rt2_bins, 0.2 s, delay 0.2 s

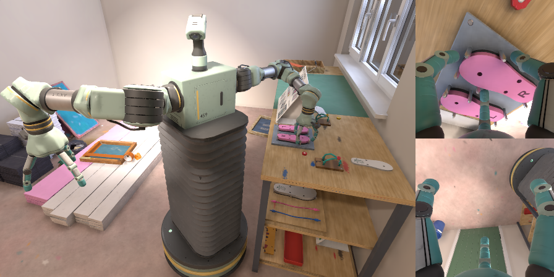R 164 -587 278, 0 0 -100, 0 100 0, 142, tips 0 -82 147, 71 41 147, -71 41 147. L 245 501 38, 0 0 -100, 18 -98 0, 90, tips 0 53 147, 46 -26 147, -46 -27 147. Base. Camera 849 -545 709, -70 49 -52, 58 81 -3

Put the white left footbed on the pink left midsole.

0 128 128 128 128 128 128 0 128 128 128 128 128 128 128 128 128 141 133 152 128 128 134 105 128 128 128 127 129 128 129 129 128 128 128 128
